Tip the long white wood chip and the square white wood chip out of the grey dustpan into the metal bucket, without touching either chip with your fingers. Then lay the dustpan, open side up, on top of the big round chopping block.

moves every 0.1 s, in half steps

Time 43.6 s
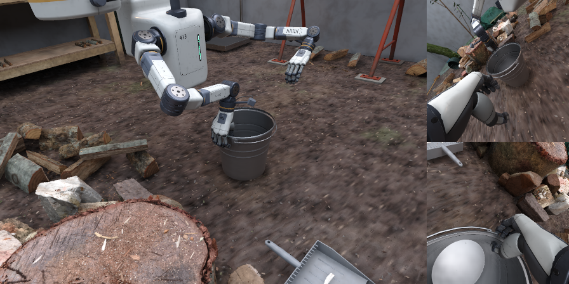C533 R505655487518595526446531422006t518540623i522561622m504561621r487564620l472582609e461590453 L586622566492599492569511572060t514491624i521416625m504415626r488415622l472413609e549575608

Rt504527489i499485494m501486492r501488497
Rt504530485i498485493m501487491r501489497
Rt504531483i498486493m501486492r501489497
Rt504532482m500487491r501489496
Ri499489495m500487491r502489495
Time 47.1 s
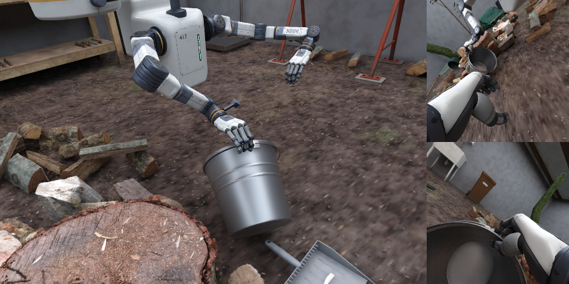C533 R518626430536576446543435437000t520541624i523555621m503552614r489546614l473582609e450563439 L586622566492599492569511572060t514491624i521416625m504415626r488415622l472413609e549575608

R506484486489484494500e466510493
R506484489492490494500
hold
hold
R501492501500500497500
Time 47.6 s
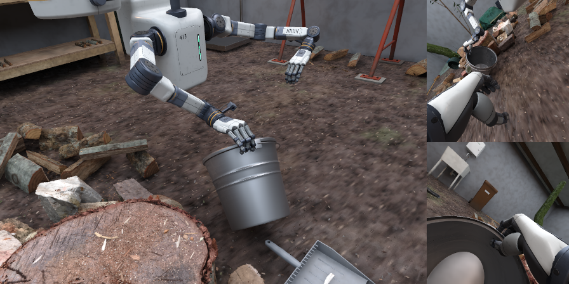C533 R519625428541573445545431443000t521541624i523555621m504551614r489546614l473582609e445564438 L586622566492599492569511572060t514491624i521416625m504415626r488415622l472413609e549575608

hold
R500492500
R507486493497496500500e487502498
R516476485493492498500e477504497
R529464470489488500500e472504496
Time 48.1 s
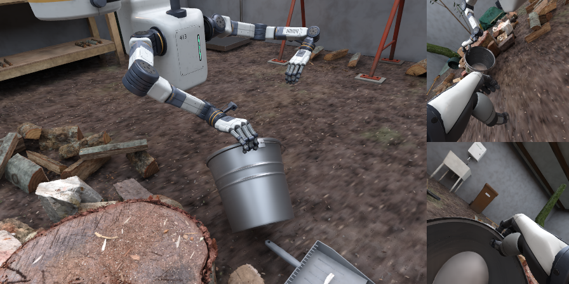C533 R522622425544570444547429447000t521541624i523555621m504550614r489546614l473582609e442565438 L586622566492599492569511572060t514491624i521416625m504415626r488415622l472413609e549575608

R541452456486484500500e466504496
R551454443484484498500
R557466435484486498500
R564476431487488498500
R567484428487490498500e545502507
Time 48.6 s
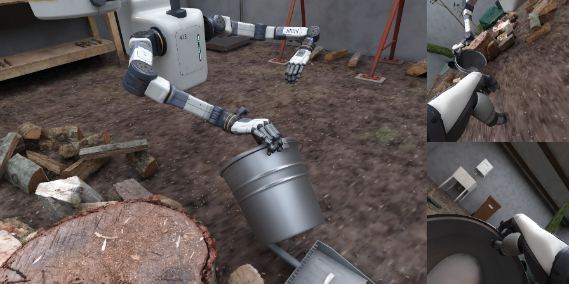C533 R537614408551564442553424463000t521541624i523555621m504550614r489546614l473582609e442565438 L586622566492599492569511572060t514491624i521416625m504415626r488415622l472413609e549575608

R567490428489492497500e558508512
R567488428489492497500e558512517
R561490434492492497500e559520521
R557494441493494498500
R548498452494496497500
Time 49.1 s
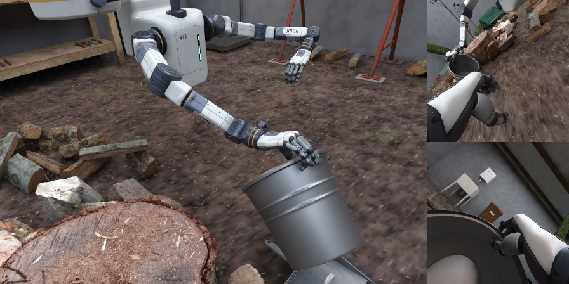C533 R554613389555559441556421474000t522541624i523556622m504549614r489546614l473582609e458570443 L586622566492599492569511572060t514491624i521416625m504415626r488415622l472413609e549575608

R539500460
R531506468
R523502475
R513496488
R506490495
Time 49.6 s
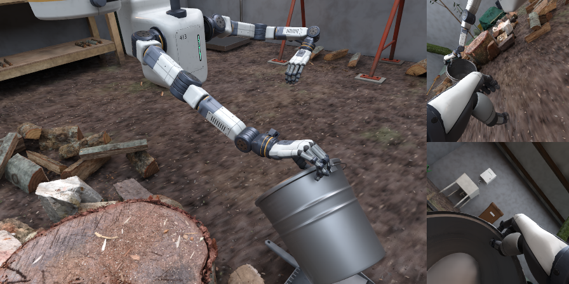C533 R560616383555558441556421474000t522541624i523555621m504549614r489546614l473582609e472580454 L586622566492599492569511572060t514491624i521416625m504415626r488415622l472413609e549575608

hold
R503492500499500499500
R501494501
R500494500
hold
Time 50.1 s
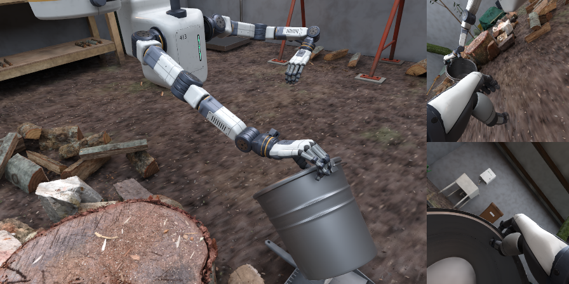C533 R560615383555558440555421474000t523541624i523556622m504549614r489546614l473582609e472580455 L586622566492599492569511572060t514491624i521416625m504415626r488415622l472413609e549575608

hold
hold
hold
R501492499
hold
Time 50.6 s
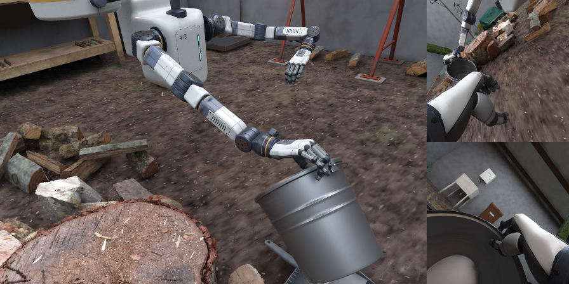C533 R560615383556558440555421475000t522541624i523556622m504549614r489546614l473582609e472580455 L586622566492599492569511572060t514491624i521416625m504415626r488415622l472413609e549575608

hold
hold
hold
R499502501500500500500
R497510503503502503500
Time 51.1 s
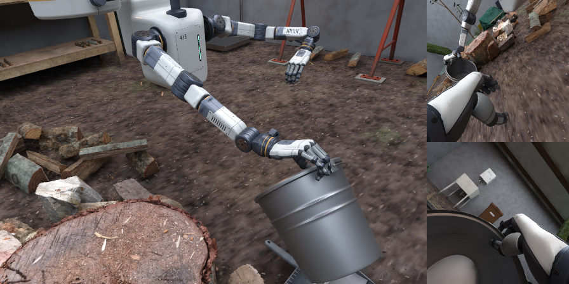C533 R560616383555559440556421474000t522541624i523556622m504549614r489546614l473582609e472580455 L586622566492599492569511572060t514491624i521416625m504415626r488415622l472413609e549575608

R496522507504502507500
R494526508507504510500
R494526508511504512500
R493516507514504515500
R490504507518504516500
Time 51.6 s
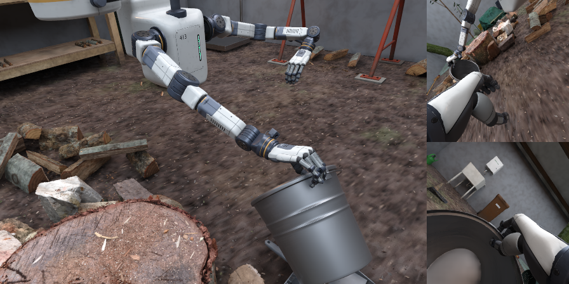C533 R558624385545570445563431464000t523541624i523555621m504549614r489546614l473582609e470579453 L586622566492599492569511572060t514491624i521416625m504415626r488415622l472413609e549575608

R491498511521504519500
R493494510522504520500
R493494510522502520500m502492494
R493496510519502518500m502491493
R491498508517504515500
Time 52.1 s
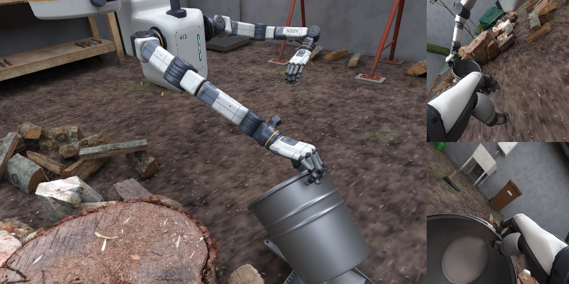C533 R556624388531585458572450452000t522542624i523557622m503550614r489546614l473582609e470567449 L586622566492599492569511572060t514491624i521416625m504415626r488415622l472413609e549575608

R490498504515504513500i498486493m503490492
R489498505515504513500m503489491
R488498508514504512500i497484493m503488491
R487498512517502512500
R481498515518500513500
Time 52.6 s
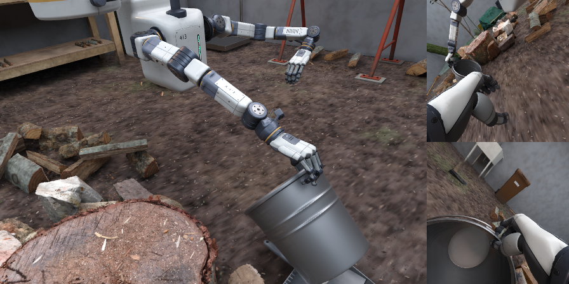C533 R553624389522592468575463445000t522541624i523559622m503552614r489546614l473582609e473561451 L586622566492599492569511572060t514491624i521416625m504415626r488415622l472413609e549575608

R477498522519500515500
R472500529522500515500
R466502534526498516500
R465504536528498518500e461492473
R466504534528498518500e464502476
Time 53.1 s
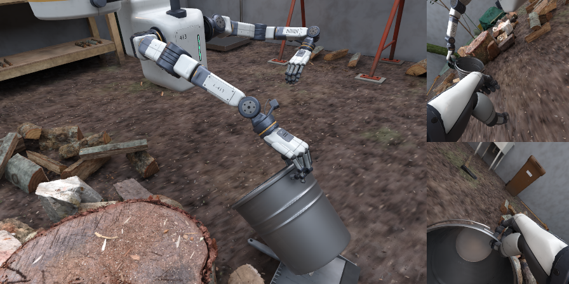C533 R547623396514598485579480442001t521540624i523559622m503554614r489547615l473582609e467556446 L586622566492599492569511572060t514491624i521416625m504415626r488415622l472413609e549575608

R474506528522500515500r500498500e475506485
R480506522519502512500r500496500
Rr500494500
hold
hold
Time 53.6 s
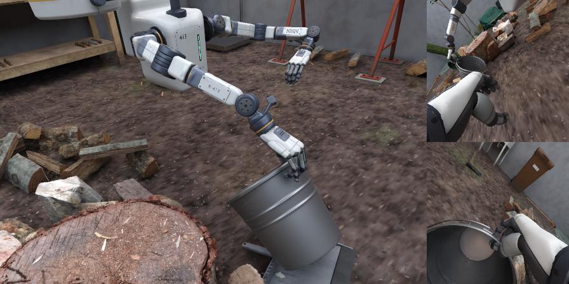C533 R544623398510599490580486442002t523540624i522560623m503554614r487547616l472582609e463556444 L586622566492599492569511572060t514491624i521416625m504415626r488415622l472413609e549575608

Rr502498498
Rr502497496
Rr502497496
Rr501495495
R491502514508502506500r501493495
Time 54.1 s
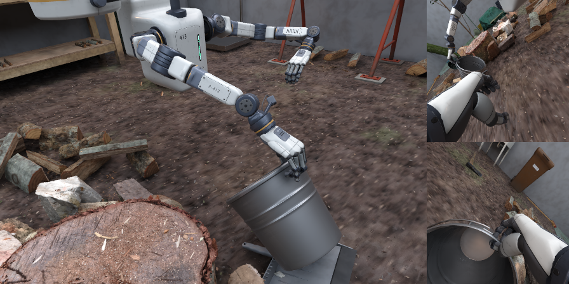C533 R544624398511599491580486442002t523540624i522560623m503554614r489547614l473582609e463556444 L586622566492599492569511572060t514491624i521416625m504415626r488415622l472413609e549575608

R488500519r500492496e489494494
R486498529507502504500e479492490
R485496539506500503500r499498502e472486488
R483494549507500502500e468486486
R481494556507500502500r501501503e465490486
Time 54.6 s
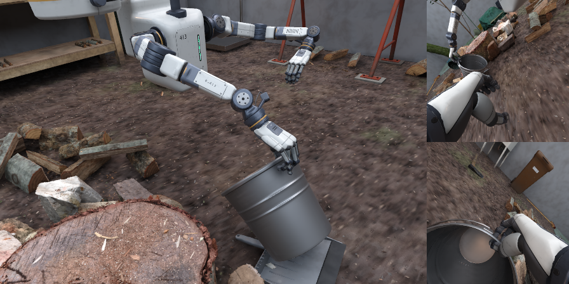C533 R541623406512599489580484443000t523540624i522559623m503553614r488545615l472583609e457553442 L586622566492599492569511572060t514491624i521416625m504415626r488415622l472413609e549575608

R481494556506498500500r501501503e462498486
R476496550506496500500i498485493r501501502
R469496543507496502500m503487492r501500500
R462496536506496503500
R458494526504494502500r499499497
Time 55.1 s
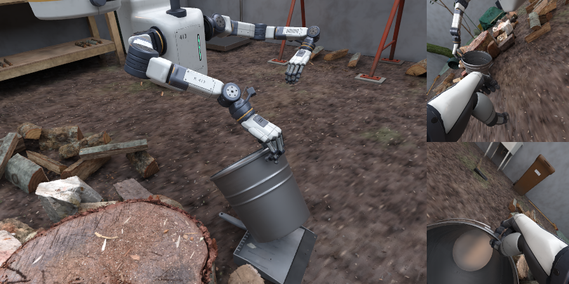C533 R533623418513599490583484446000t522542623i522557622m503552614r489546616l473582609e445553438 L586622566492599492569511572060t514491624i521416625m504415626r488415622l472413609e549575608

R460494519506494503500r499499497
R470494515506496503500
R480496511504498504500r501500500
Rr500500501
hold
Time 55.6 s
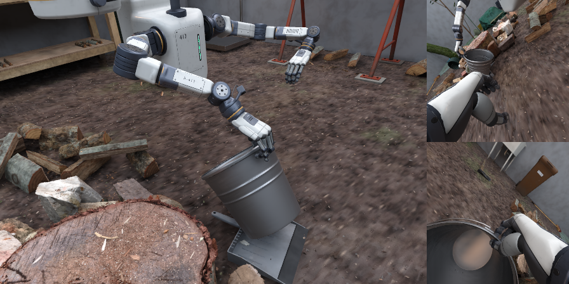C533 R527623420513599492584485448000t522541624i522557622m503552614r489545614l473582609e438552437 L586622566492599492569511572060t514491624i521416625m504415626r488415622l472413609e549575608

R499496501
hold
R500494500
R501488499
R503478497
R507462496e506476503
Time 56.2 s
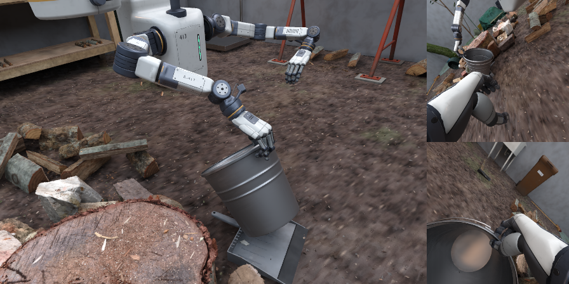C533 R528621420512599492584486448000t522542624i522557622m503552614r489545615l473582609e438551437 L586622566492599492569511572060t514491624i521416625m504415626r488415622l472413609e549575608

R511454500503504503500e510472505
R512458513504512504500e517472506
R512468530505518506500e522478506
R513478548507526507500e535484508
R511486561508534509500e546486511
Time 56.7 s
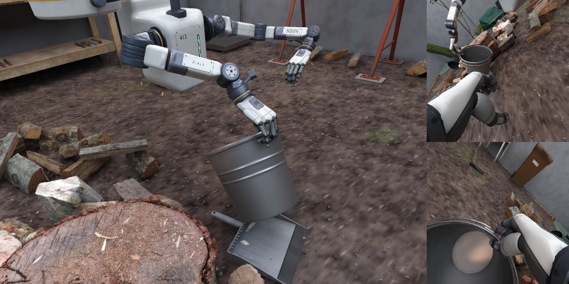C533 R531614427507600494575491434000t522541624i522557622m503551614r489545615l473582609e443546439 L586622566492599492569511572060t514491624i521416625m504415626r488415622l472413609e549575608

R509494568508536509500e552488514
R506498574510536507500e555490517
R501508582513534507500e557496520
R496516592513534507500e562500524
R493522600513534507500e566508529
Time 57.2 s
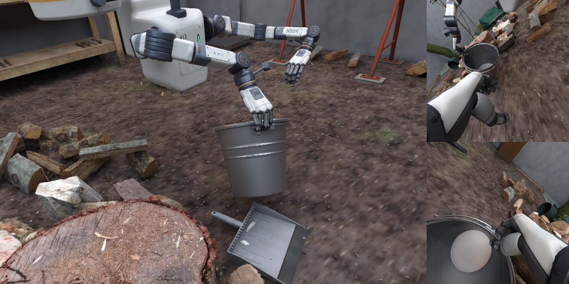C533 R531617450500600501549500413000t522541624i522557622m503550613r489545615l473582609e459545444 L586622566492599492569511572060t514491624i521416625m504415626r488415622l472413609e549575608

R493522600513534505500e561512530
R491524602514534503500e564520536
R493524600515534505500e561524538
R493524600515534505500e560530543
R493524595513532505500e553528544
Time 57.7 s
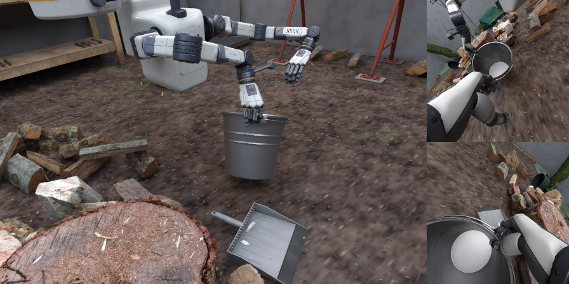C533 R529625478498599510519511402000t522541624i522557622m504550613r489545615l473582609e476550454 L586622566492599492569511572060t514491624i521416625m504415626r488415622l472413609e549575608

R493524586513528505500e546530542
R497524572513524502500
R498526559511518500500e523544528 Le501498499
R500528547510514499500e516556523
R501524533510510499500e504550510
